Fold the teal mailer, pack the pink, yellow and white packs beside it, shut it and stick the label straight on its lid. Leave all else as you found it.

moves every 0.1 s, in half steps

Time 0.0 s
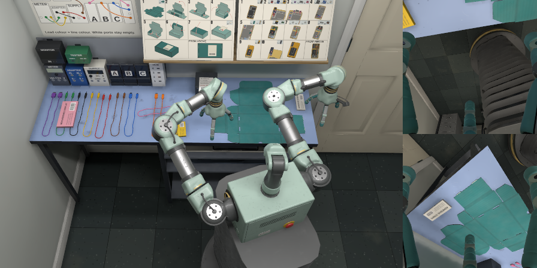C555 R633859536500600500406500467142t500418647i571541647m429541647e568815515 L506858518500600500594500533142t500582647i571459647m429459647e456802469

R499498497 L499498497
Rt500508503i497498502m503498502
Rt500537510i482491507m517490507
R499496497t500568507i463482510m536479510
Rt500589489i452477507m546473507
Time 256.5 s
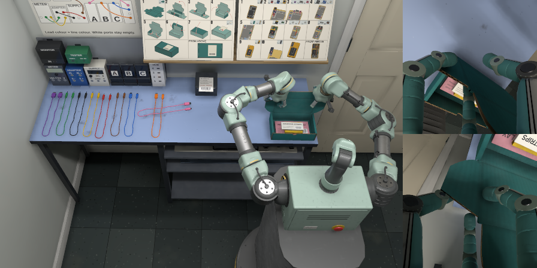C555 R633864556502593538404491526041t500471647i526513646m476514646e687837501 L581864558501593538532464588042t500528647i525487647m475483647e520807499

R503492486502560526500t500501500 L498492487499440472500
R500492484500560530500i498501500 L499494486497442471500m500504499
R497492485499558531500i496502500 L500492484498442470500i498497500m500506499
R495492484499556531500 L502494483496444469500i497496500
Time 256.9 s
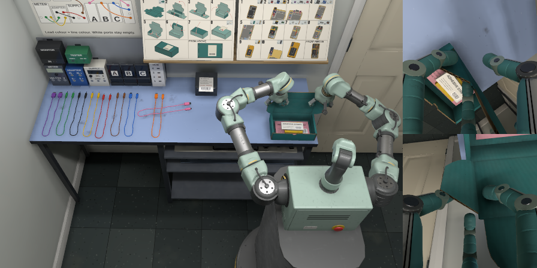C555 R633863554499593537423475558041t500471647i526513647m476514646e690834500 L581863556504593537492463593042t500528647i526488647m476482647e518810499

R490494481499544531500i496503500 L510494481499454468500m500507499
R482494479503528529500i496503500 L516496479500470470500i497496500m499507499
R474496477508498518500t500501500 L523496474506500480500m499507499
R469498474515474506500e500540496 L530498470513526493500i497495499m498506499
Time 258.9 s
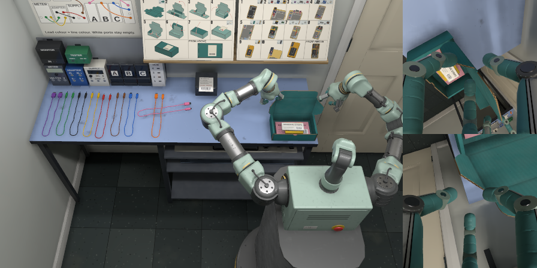C555 R639851548479590539431459560040t500472647i524514647m476514646e704833494 L574852551524590537481467593040t500528647i524486647m476486647e502812491

R452456483556500476500 L477506517472462467500
R430442478577500466500e455486525 L466512525460448456500
R425442478580500466500 L463516526459444453500
R427446479582500467500 L462518525459444453500
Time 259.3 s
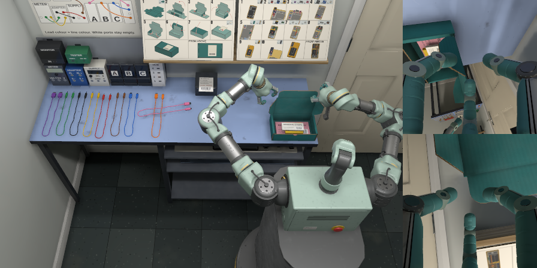C555 R628842546495566575422451539040t500472647i524514647m476514646e697830497 L569854556538589525448498585040t500528647i525486647m476486647e500819491

R431446481578498469500 L470520522461446454500
R435458490566498474500e422506526 L500532513472460464500e496534500
R438470505547500480500 L528542506482474479500
R443486526526500489500 L536532501
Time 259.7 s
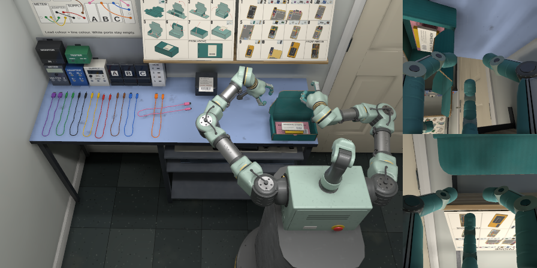C555 R616834547503533594414452519040t500472647i524514647m476514646e684828502 L569860559551584521432524569041t500528647i525486647m476486647e498826490

R449498541 L523518499
R451504549 L508502498501500498500e511526506
R452504547
R466508529
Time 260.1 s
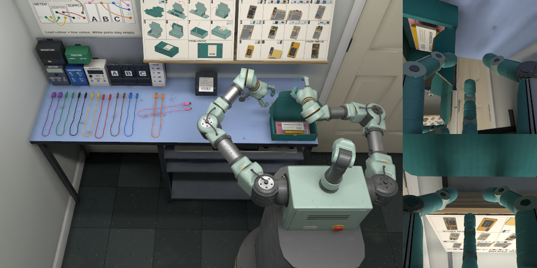C555 R607835556503531595414453518040t500472647i524514647m476514646e675831504 L571862558551583521431525568041t500528647i525486647m476486647e500830491

R484510512
R500516500
R504518493502500501500
R504514480504500500500
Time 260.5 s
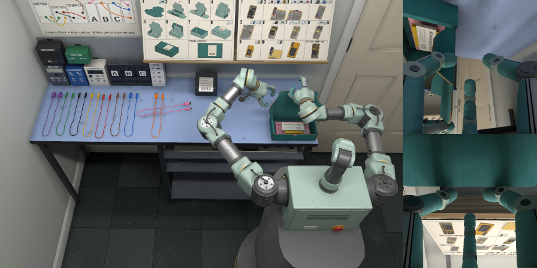C555 R606838556503531595414453518040t500472647i524514647m476514646e673833504 L571862558551583521432525568041t500528647i525486647m476486647e500830491

R501510464506500501500
R499508452506500501500
R500510450507500499500e492528498 L501496498
R499516452509500500500i502499500e490532497
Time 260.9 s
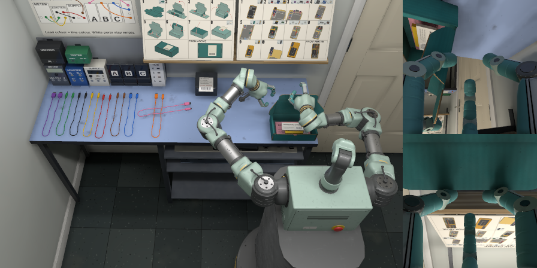C555 R606839549503526597414452515039t500473647i522515646m476514646e672837504 L571861558551583521432525569041t500528647i525486647m476486647e500830491

R500524454512500499500i503499500e491540495
R499532456512500499500t500499500i503498500e490552493
R498540458512500499500t500498500i504497501e490560490
R498548462512500499500
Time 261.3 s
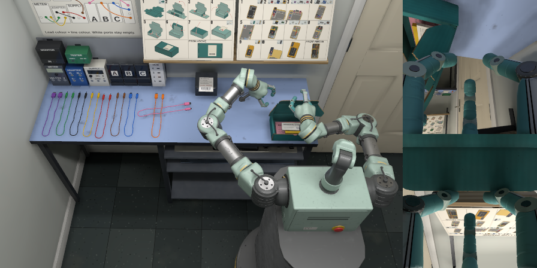C555 R606842541503516599413451511037t500475645i521517646m476514646e670846503 L571861558551583521432525569041t500528647i525486647m476486647e500830491

R497554467511500501500t500496501i505496501e493568483
R496562478509500500500t500494502e501562482
R499558486511500501500t500494502i508496501e507550483
R500548491i508497501e508536486
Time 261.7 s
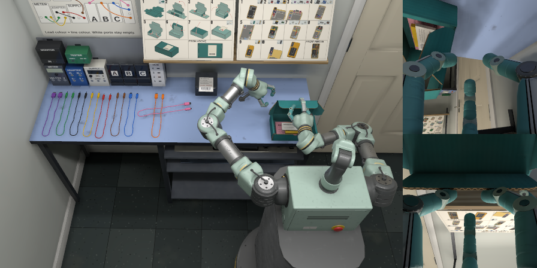C555 R606851538502510599414450507039t500471647i522513646m476514646e669857500 L571862559551583521432525568041t500528647i525486647m476486647e500830491

R501544494502500501500t500497501i508498502e505530487
R501538498494500499500e506524489
R502530505487500500500i507500502
R501492510479500500500t500499500
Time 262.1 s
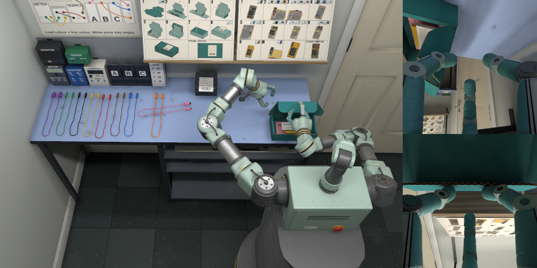C555 R606857538503514599414451509041t500470647i525512647m476514646e670863497 L571861558551583521432525569041t500528647i525486647m476486647e500830491

R502452513475500500500t500499500i505501501
R501422519470500500500t500500501e464488508
R501420523470500502500t500502500i504501501e454486509
R502442517477500501500i503502500e464486508
